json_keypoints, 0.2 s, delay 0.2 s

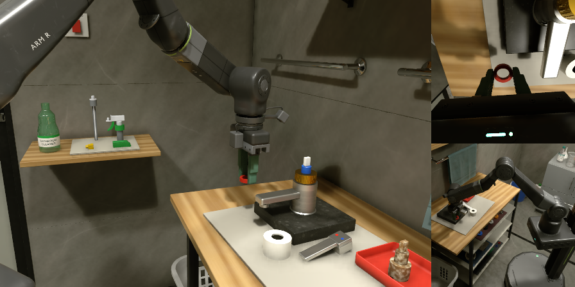R 690 -186 107, 1 1 -100, -59 -81 -1, 35. Camera -60 -506 410, 85 46 -26, 48 -88 1
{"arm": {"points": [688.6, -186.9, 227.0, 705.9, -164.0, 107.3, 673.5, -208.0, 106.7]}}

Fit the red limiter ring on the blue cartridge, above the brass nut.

{"arm": {"points": [697.7, -232.9, 305.9, 704.4, -223.9, 186.0, 692.5, -240.0, 185.8]}}
